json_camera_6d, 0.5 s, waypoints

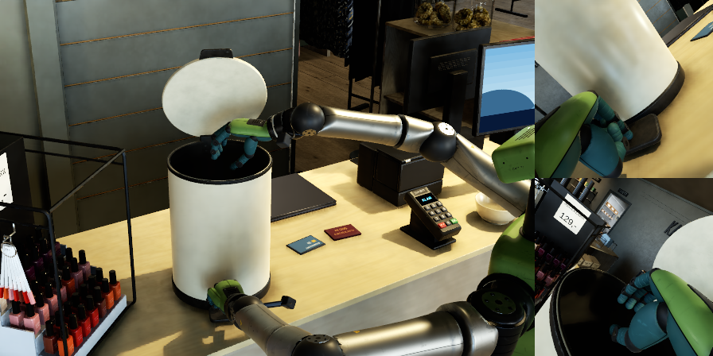R -98 -43 1738, -50 71 49, -83 -56 -3, 32, tips 15 23 124, 21 70 125, 4 70 125, -12 70 121, -28 72 110. L -91 311 1762, -18 59 78, 29 79 -53, 0, tips 21 -44 80, 17 -48 125, 6 -44 74, -10 -41 67, -22 -38 59. Camera 1063, 1 -90 -43
{"right": {"position": [-0.098, -0.043, 1.738], "rotation": [-0.258, 0.422, -0.869, -0.829, -0.559, -0.025], "gripper": 0.032, "thumb": [0.015, 0.023, 0.124], "index": [0.021, 0.070, 0.125], "middle": [0.004, 0.070, 0.125], "ring": [-0.012, 0.070, 0.121], "little": [-0.028, 0.072, 0.110]}, "left": {"position": [-0.091, 0.311, 1.762], "rotation": [0.939, -0.133, 0.319, 0.294, 0.793, -0.534], "gripper": 0.000, "thumb": [0.021, -0.044, 0.080], "index": [0.017, -0.048, 0.125], "middle": [0.006, -0.044, 0.074], "ring": [-0.010, -0.041, 0.067], "little": [-0.022, -0.038, 0.059]}}

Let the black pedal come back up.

{"right": {"position": [-0.076, -0.074, 1.718], "rotation": [-0.258, 0.422, -0.869, -0.829, -0.559, -0.025], "gripper": 0.057, "thumb": [0.015, 0.008, 0.124], "index": [0.021, 0.085, 0.125], "middle": [0.004, 0.086, 0.125], "ring": [-0.012, 0.085, 0.121], "little": [-0.027, 0.088, 0.110]}, "left": {"position": [-0.091, 0.318, 1.765], "rotation": [0.939, -0.133, 0.318, 0.295, 0.785, -0.544], "gripper": 0.000, "thumb": [0.021, -0.045, 0.081], "index": [0.017, -0.047, 0.125], "middle": [0.006, -0.044, 0.074], "ring": [-0.010, -0.040, 0.067], "little": [-0.022, -0.038, 0.059]}}
